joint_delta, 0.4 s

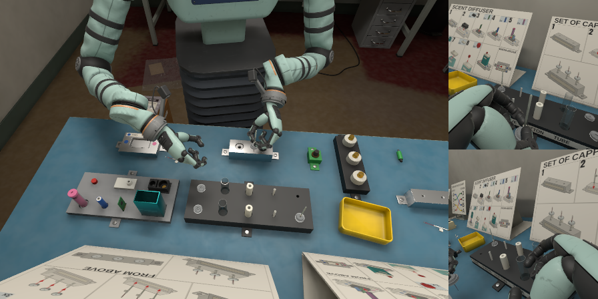R joints 15 35 -20 111 77 -53 55, 450 -99 108, -8 83 -56, 100 10 0, 18, tips 13 18 91, 14 61 91, 5 37 63. L joints 11 17 -38 122 149 71 -103, 432 21 94, 37 -71 -60, -89 -45 -1, 0, tips 15 -31 90, 16 -46 91, 5 -36 58. Torso joints 289. Camera 818 -95 618, -59 7 -81, 12 99 -1

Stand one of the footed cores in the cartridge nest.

R500500500499500500500500t500500501i500500500m500499500 L465494444517474477509500t500500500i500500499m500500500
